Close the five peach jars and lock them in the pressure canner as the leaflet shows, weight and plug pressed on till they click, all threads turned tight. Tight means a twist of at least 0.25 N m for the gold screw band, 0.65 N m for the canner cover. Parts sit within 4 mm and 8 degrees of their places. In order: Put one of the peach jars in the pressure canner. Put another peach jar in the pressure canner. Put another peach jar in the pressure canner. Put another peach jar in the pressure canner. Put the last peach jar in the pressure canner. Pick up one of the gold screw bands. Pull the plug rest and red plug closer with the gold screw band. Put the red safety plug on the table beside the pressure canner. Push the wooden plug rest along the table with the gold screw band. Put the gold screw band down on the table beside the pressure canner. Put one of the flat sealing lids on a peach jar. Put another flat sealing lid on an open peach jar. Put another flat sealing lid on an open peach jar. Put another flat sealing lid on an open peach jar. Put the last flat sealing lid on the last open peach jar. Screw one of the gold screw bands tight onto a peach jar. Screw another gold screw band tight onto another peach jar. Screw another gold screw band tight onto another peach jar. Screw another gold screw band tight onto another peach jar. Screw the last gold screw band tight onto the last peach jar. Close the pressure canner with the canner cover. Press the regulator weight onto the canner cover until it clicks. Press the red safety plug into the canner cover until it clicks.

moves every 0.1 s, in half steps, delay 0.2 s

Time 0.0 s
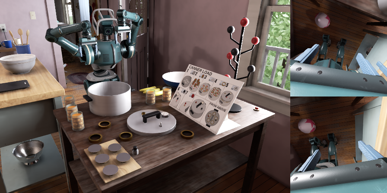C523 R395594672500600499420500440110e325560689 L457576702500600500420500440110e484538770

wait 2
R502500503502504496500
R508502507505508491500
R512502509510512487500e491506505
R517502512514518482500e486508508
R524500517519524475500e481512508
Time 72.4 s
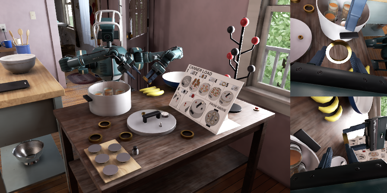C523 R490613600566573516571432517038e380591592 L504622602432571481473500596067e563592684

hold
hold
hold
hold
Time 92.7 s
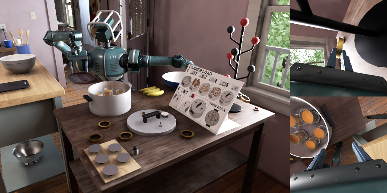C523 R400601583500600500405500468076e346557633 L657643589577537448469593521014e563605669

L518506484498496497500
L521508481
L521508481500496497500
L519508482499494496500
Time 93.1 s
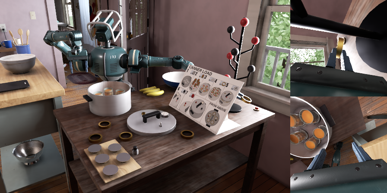C523 R400601583500600500405500468076e346557633 L659644587578536449470593520014e563606665

L519508482498494497500
L520506484498496497500
L517506486
L509504493499498498500
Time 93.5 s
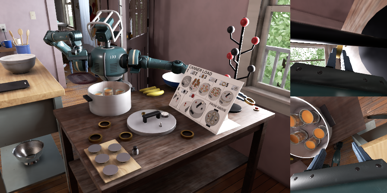C523 R400601583500600500405500468076e346557633 L664646583580534451471594518014e561613655

hold
hold
hold
hold
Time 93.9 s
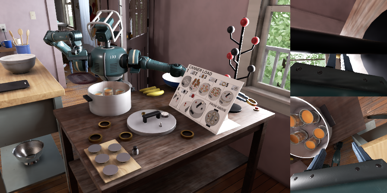C523 R400601583500600500405500468076e346557633 L665646582581533451471594516014e558617647

R500506500 L500506500
R500516500e499518498 L500516500e501518502
R500522500e500526500 L499522498e501524504
R500516500 L500516500e502518503
hold
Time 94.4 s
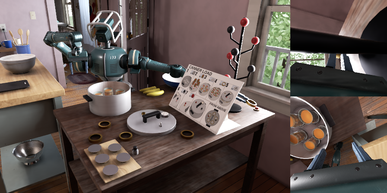C523 R400604583500600500405500468076e345559633 L665649581581533451471594517014e558618647

hold
R502500499
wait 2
L497506500
L496506501
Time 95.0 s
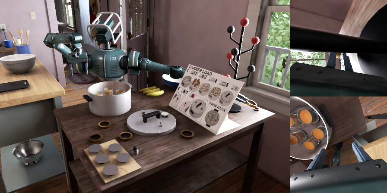C523 R400605583500600500405500468076e346561633 L665649582581532451473595516014e558620648

L494506502
L494506502
L494504502
L495500504
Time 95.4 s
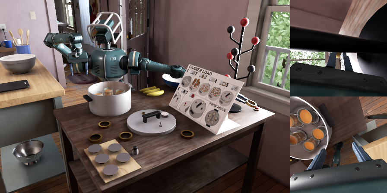C523 R400605583500600500405500468076e346561633 L665649582581532451472595516014e559620650

hold
hold
hold
L500498500
